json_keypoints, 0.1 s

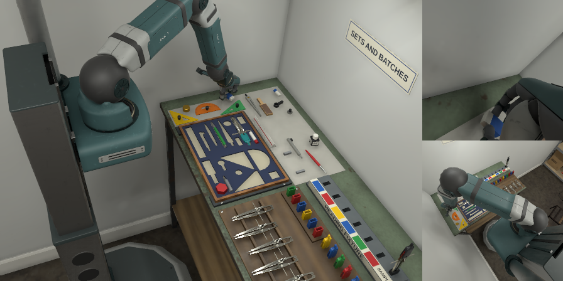R 556 351 843, -4 9 -100, 90 44 0, 7, tips 18 31 106, 18 62 108, 6 45 62. Base. Camera -33 -840 1893, 29 66 -70, 93 -38 3
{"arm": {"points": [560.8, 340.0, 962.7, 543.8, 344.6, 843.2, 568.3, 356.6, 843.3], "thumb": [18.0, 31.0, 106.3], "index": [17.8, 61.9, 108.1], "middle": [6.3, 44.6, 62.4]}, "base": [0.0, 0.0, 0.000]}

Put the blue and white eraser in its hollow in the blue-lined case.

{"arm": {"points": [559.9, 304.4, 977.0, 545.3, 318.6, 858.3, 564.2, 325.2, 858.5], "thumb": [18.0, 32.8, 105.0], "index": [18.7, 56.1, 105.4], "middle": [6.3, 44.6, 62.3]}, "base": [-0.1, 0.0, -0.001]}
